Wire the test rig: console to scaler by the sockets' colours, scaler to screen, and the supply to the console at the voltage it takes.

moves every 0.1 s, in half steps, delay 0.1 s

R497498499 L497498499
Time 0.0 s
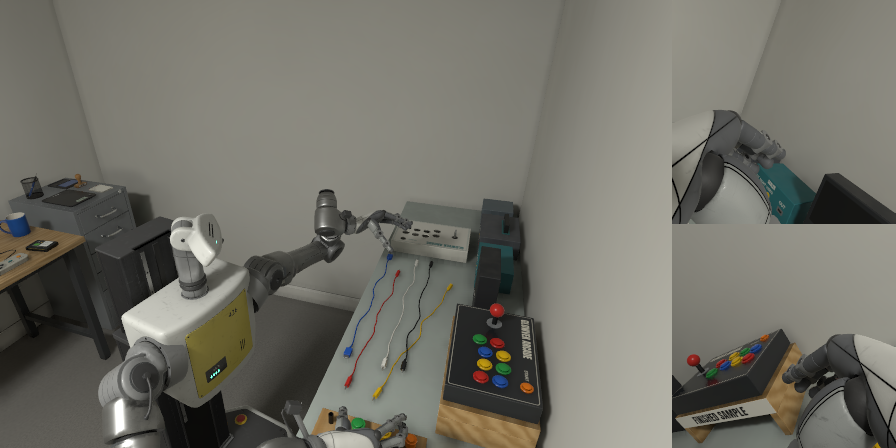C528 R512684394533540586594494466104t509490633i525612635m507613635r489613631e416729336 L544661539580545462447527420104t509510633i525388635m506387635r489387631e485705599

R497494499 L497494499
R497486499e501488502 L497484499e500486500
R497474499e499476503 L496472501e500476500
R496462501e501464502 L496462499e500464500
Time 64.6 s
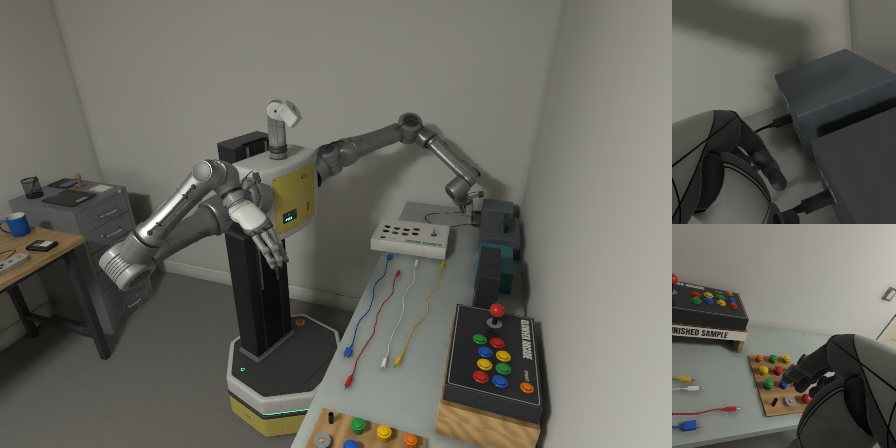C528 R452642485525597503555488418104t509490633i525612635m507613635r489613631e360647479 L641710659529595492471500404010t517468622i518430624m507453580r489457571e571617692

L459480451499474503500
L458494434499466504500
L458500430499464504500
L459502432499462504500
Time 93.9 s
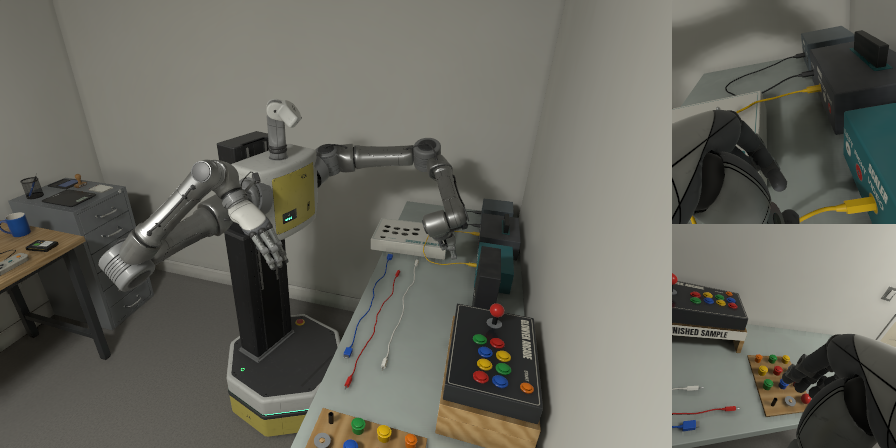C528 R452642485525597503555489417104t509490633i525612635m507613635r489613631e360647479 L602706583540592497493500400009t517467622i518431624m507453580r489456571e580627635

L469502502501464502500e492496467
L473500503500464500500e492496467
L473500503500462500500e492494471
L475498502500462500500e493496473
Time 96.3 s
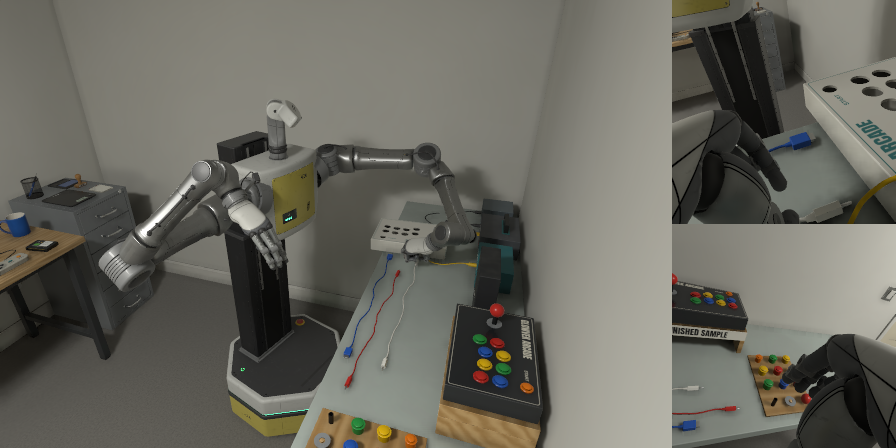C528 R452642485525597503555488417104t509490633i525612635m507613635r489613631e360647479 L569713586512591539595500469009t517467622i518431624m507453580r489456571e580630629

L501510510
L503520516499498498500
L505528520
L504532518
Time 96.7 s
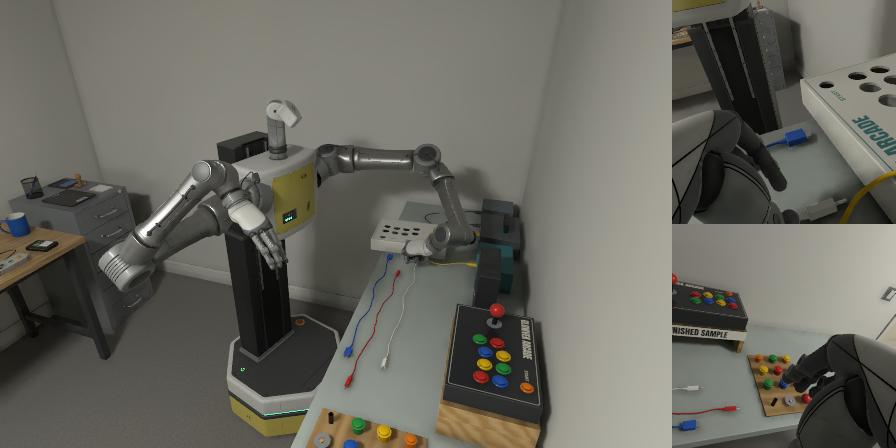C528 R452642485525597503555488418104t509490633i525612635m507613635r489613631e360647479 L570716588513591539595500470009t517467622i518431624m507453580r489456571e580632630

L503532516
L504528511
L502520506
L499516503
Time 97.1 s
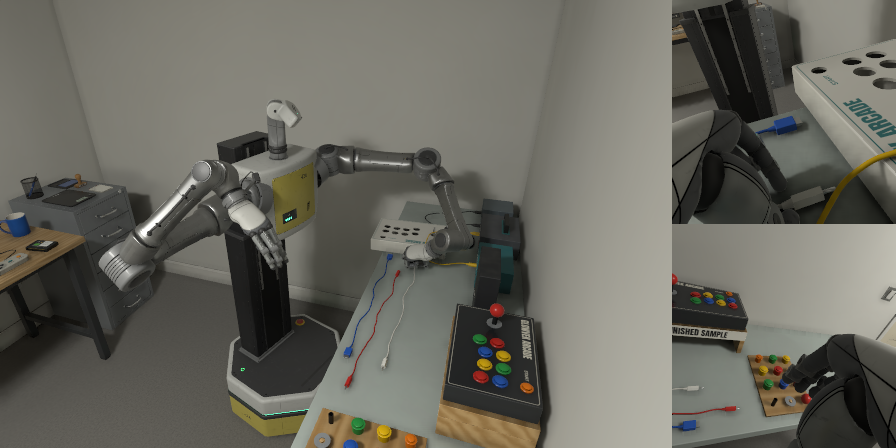C528 R452642485525597503555488418104t509490633i525612635m507613635r489613631e360647479 L571723590512591539595500470009t517467622i518431624m507453580r489456571e580635631

L499508503
hold
Lt500498501i500502501
Lt500496501i500504501
hold
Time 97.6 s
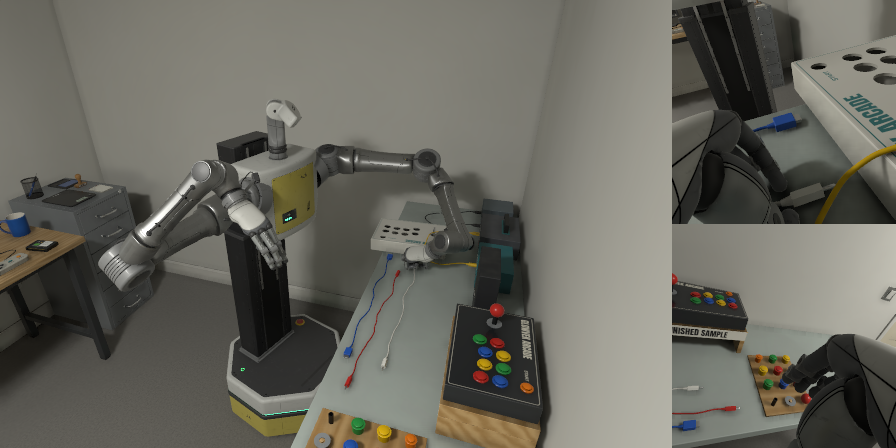C528 R452642485525597503555488418104t509490633i525612635m507613635r489613631e360647479 L570724590512591539595500470008t517467622i518431623m507453580r489456571e580637631

Lt501496500i501504500
Lt501495500i501504500
Li501504500
Lt501496501i500504501
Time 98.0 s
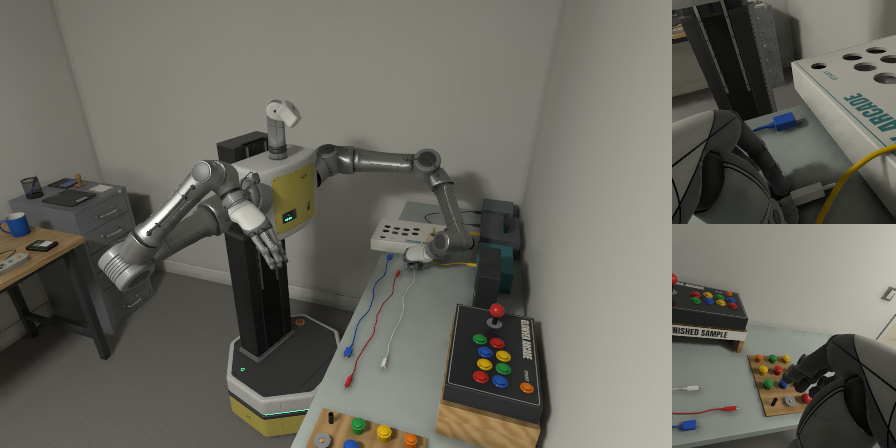C528 R452642485525597503555488417104t509490633i525612635m507613635r489613631e360647479 L570724590513591539595500470000t518462622i519437623m507453580r489456571e580637631

Lt501497501i500504501
Lt500499500i499500500
Lt500496498i500503498m500500498r500500498
Lt500492497i501506496m500500496r500500497
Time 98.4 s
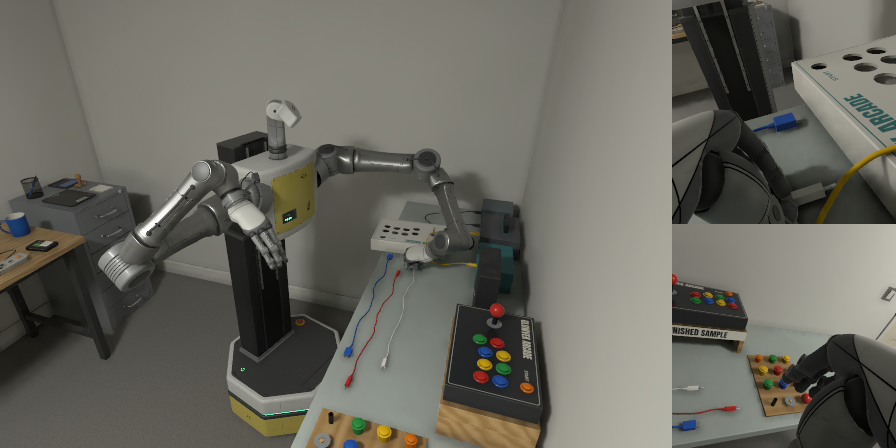C528 R452642485525597503555488418104t509490633i525612635m507613635r489613631e360647479 L570724590513591539595500470000t518459623i519440624m507453580r489456571e580637631

Lt501492497i502508496r500500497
Lt501491497m500500497r500500497
Lt500492497m500500497r500500497
Lt501492497m500500497r500500497
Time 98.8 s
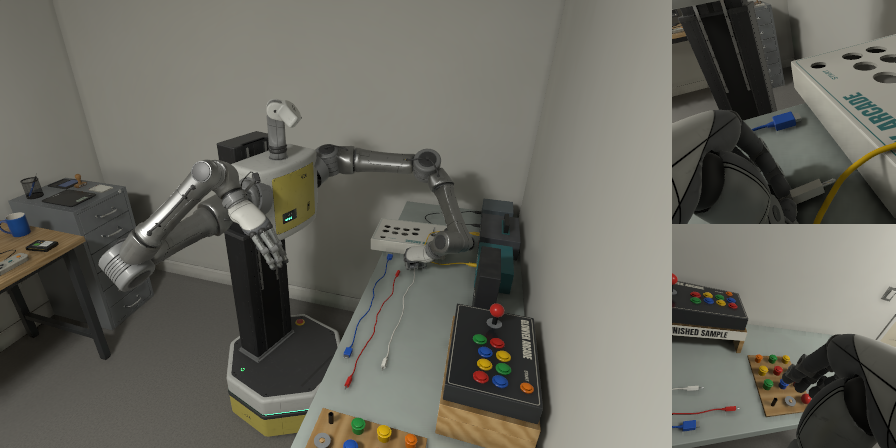C528 R452642485525597503555488417104t509490633i525612635m507613635r489613631e360647479 L571724590513591539595500470000t518458622i520440622m507453576r489456568e580637631

hold
Lt501492497m500500497r500499497
L499496503
L499488503t501492497m500500497r500499497
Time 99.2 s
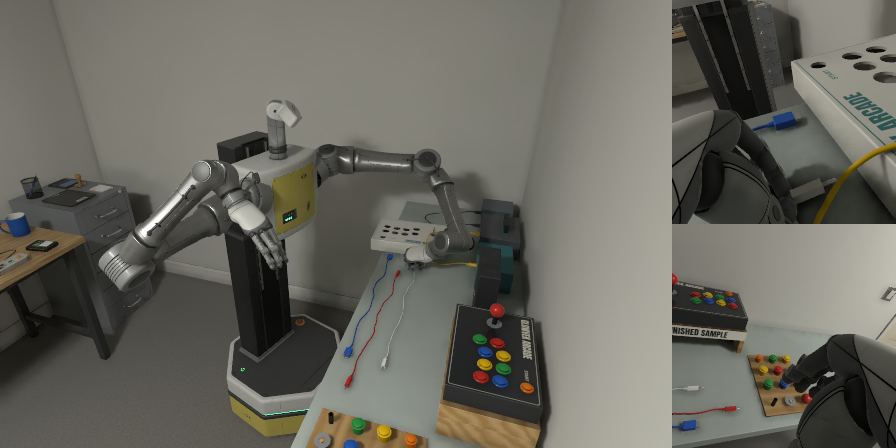C528 R452642485525597503555488418104t509490633i525612635m507613635r489613631e360647479 L571724590513591539595500470000t518458621i520440622m507453572r489456564e580637631

L501472504501502502500t500493498i500506498m500500497
L505458509501504502500t500496499i500503499m500499497r500499498
L514446516501512502500t500497499
L528438526503522503500t500496499m500499500r500499500e498456505
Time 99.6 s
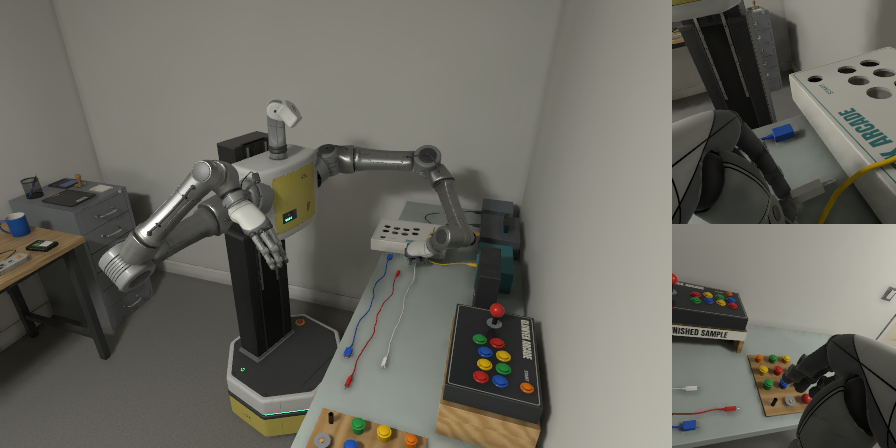C528 R452642485525597503555489417104t509490633i525612635m507613635r489613631e360647479 L571718591513591539595501467000t518458622i519440623m507453568r489454561e580633632

L539442533506528506500m500500501r500500501
L545452537508532506500t500494498i500505498
L548466540508536506500t501493498i501506498m500499500
L548480540508536506500t501492497i501507497m500499499r500499499
